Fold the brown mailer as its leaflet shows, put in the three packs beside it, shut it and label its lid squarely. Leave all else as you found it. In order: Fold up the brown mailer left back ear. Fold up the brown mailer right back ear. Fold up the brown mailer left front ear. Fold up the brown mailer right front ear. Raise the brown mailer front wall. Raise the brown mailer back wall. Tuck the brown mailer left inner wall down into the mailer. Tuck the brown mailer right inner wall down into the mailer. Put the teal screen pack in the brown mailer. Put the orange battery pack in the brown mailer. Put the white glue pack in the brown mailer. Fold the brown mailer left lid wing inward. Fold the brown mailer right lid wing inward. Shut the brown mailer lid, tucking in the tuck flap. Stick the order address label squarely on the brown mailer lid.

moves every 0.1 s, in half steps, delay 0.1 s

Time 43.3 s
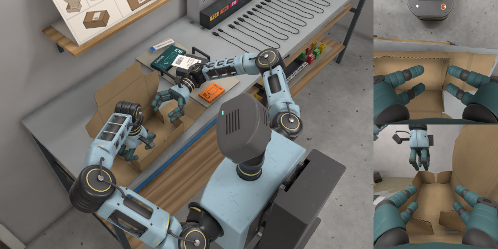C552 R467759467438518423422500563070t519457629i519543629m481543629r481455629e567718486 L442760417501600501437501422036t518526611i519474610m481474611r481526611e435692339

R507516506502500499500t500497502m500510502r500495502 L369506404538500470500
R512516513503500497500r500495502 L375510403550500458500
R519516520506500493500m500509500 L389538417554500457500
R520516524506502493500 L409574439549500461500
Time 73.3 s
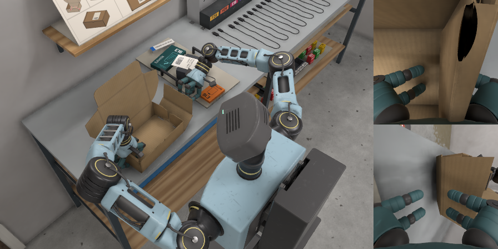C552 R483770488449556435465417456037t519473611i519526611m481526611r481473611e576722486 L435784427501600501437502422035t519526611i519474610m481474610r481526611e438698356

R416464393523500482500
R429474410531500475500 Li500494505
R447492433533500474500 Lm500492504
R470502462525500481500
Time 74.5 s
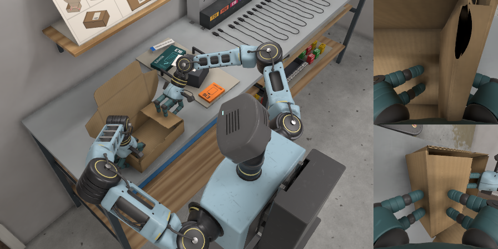C552 R468767468461578451451438439037t519474610i519527611m481527611r481473611e564709485 L435783427501600502437502422036t519526611i519474611m481474611r481526611e438698356

R496534500538500470500
R497536499539500469500
R497538499541500468500t500504499r500504499
R500550500541500468500e435490478
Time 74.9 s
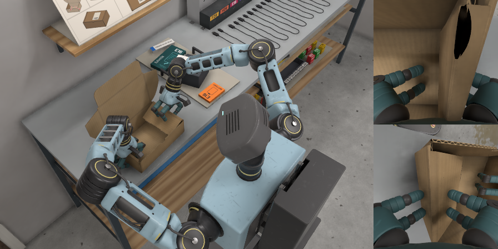C552 R468773469477593471442464427036t519474610i519526611m481526611r481474610e552701480 L435783427501600502437502422036t519526611i519473611m481474611r481526611e438698356

R501556502539500469500t500499500i500499500m500499500r500500499e436502480
R501546504531500475500t500501499i500494497m500494497r500503498
R504528505521500483500i500493497m500493497r500504498
R507512506512500491500t500504497i500493496m500493496r500506497
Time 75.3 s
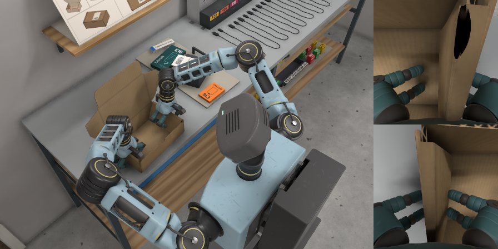C552 R468781470494600492438490422032t519476609i519524609m481524609r481477609e543701477 L435783427501600502437502422036t519526611i519473611m481474611r481526611e438698356

R507504506t500505497i500494497m500494497r500507497 Li500494504
R505502507t500505498i500495497m500494497r500506497
Rt500504499i500494498r500506498
R504500505497500503500i500494498m500494498
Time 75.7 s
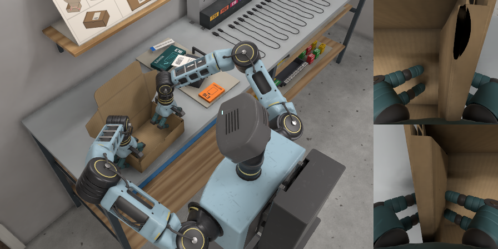C552 R469782471497600496438494422023t519481607i519520607m481520607r481481607e543701477 L435783427501600502437502422036t519526611i519473611m481473611r481526611e438698356

R504498505495500504500t500503499i500493497m500493497r500506498
R504498505495500504500m500492496r500506496
Rt500503498i500492495r500506496 Lm500493503
Ri500491495m500491495r500506496
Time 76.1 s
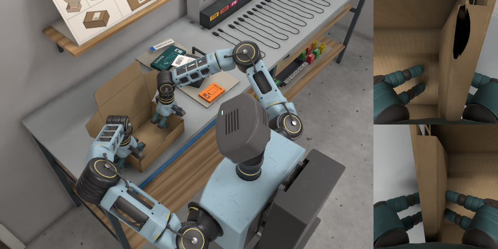C552 R469782471495600494438492422022t519482607i519520608m481520608r481483607e544701477 L435783427501600502437502422036t519526611i519473611m481473611r481526611e438698356

Rt500503498i500490494m500490494r500507496
Rr500507495
Ri500490494m500489494r500508495
Rt500504497i500489493m500489493
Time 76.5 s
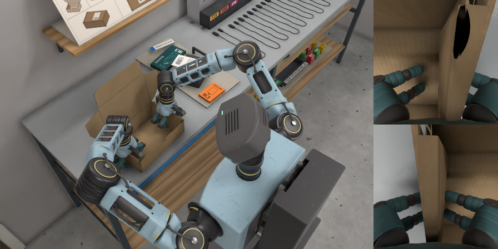C552 R469782471495600494438492422020t519483607i519519607m481519607r481483607e544701478 L435783427501600501437502422036t519526611i519473611m481473611r481526611e438698356

Rr500508495
Rt500504497i500492495 Li500495503
R501498502497500503500r500508495
R500496500t500504497r500508495
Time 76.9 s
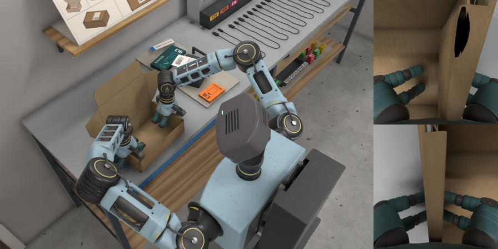C552 R470782471495600494438492422013t519485606i519514605m481514605r481486606e544701478 L435783427501600502437502422036t519526611i519473611m481473611r481526611e438698356

R500496500495498504500t500503496i500494495m500493495r500508494
Rt500503496i500493495
Rt500503496m500493495r500508494
R499498498500500500500t500504496i500493495m500493495
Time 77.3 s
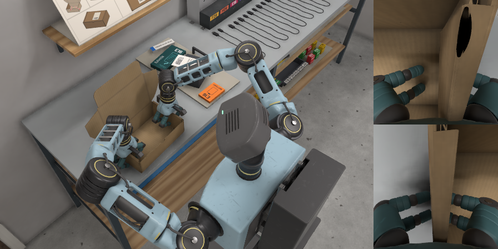C552 R470782471493599492438489422011t519486606i519513605m481513605r481487605e545702478 L435783427501600502437502422036t519526611i519474611m481474611r481526611e438698356

hold
Rt500507495i500491495m500491495r500512493
Rt500509494i500490495m500490495r500513493
Ri500491496m500491496 Li500494504
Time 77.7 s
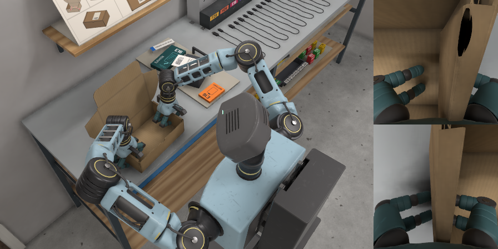C552 R470782472494599492438490422006t519488606i519509604m481510604r481489604e545702478 L435783427501600502437502422036t519526611i519474610m481474610r481526611e437698356

Rt500508495
Rm500491494r500512492
Ri500491494
Rr500513491
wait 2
R499498496488500509500t500507495i500492495m500492494r500511492
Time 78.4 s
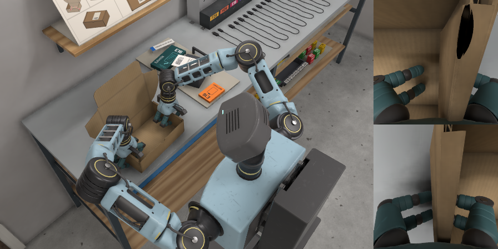C552 R470782472493599492438489422004t519489606i519509606m481509606r481490606e546702478 L435784427501600502437502422036t519526611i519474610m481474610r481526611e437698356

R498498494477500518500t500505496i500494496m500494496r500509494 Lm500492504
R497496497467498526500i500496497m500495497r500508495
R497496497462498528500t500504497i500496497m500496497r500507496
R496496495461498531500t500503498i500496498m500496497r500506497
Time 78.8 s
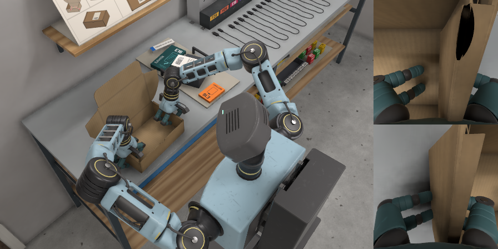C552 R469781471481595476441470425005t519489606i519511607m481511607r481489606e553707482 L435784427501600502437502422036t519526611i519474610m481474611r481526611e438698356

R498498494464500527500i500496497r500505497
R498506494472500522500t500503498
R499516498482500514500i500496496m500496496
R499524498
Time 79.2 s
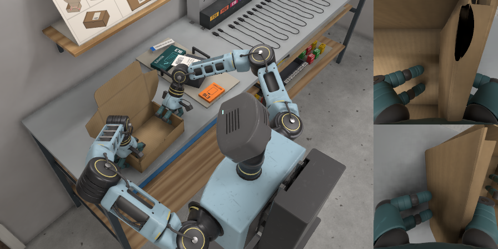C552 R469781470470588462446452431009t519487607i519512608m481511608r481487607e559713485 L435783427501600502437502422036t519526611i519474611m481473611r481526611e438698356

R499530498t500504498r500507497 Li500494504
Rt500502500i500498498m500497498r500505499
Rt500501501i500500499m500500499r500502500
Rr500502501
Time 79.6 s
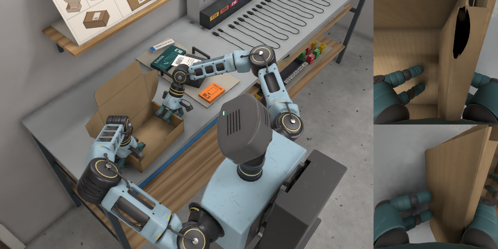C552 R469781470470588463446452431009t519487606i519513608m481512608r481487606e558713485 L435783427501600502438502422036t519526611i519473611m481473611r481526611e438698357

Rm500499499
Lm500493503
R501526497t500501501m500498499
R499510498t500500501i500499500m500499500r500501500
R499486498493500503500t500499500i500501500m500501500r500499500 L501508497
